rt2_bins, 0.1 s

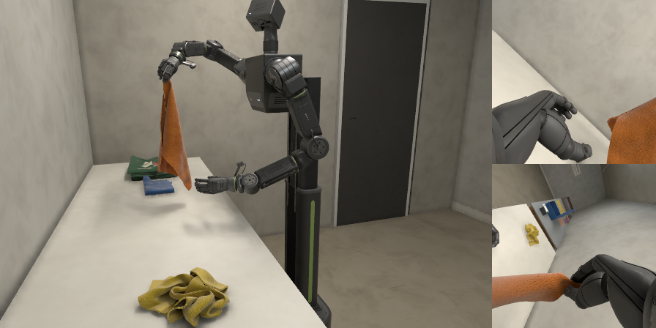R 493 -108 1374, 50 12 -86, 14 97 22, 1, tips 16 37 103, 17 51 105, 5 50 106, -11 44 102, -23 46 92. L 384 106 979, 48 -88 -4, -88 -48 0, 52, tips 12 -7 105, 18 -72 106, 3 -72 105, -10 -73 102, -23 -75 92. Base. Camera 587 1440 1372, -27 -93 -24, -96 28 -2

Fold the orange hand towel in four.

0 127 128 128 127 121 139 255 128 128 128 128 128 128 128 128 128 128 128 128 128 128 128 128 128 128 128 128 128 88 128 128 128 128 128 128 128 128 128 128 128 128 128 128 128 128 128 128
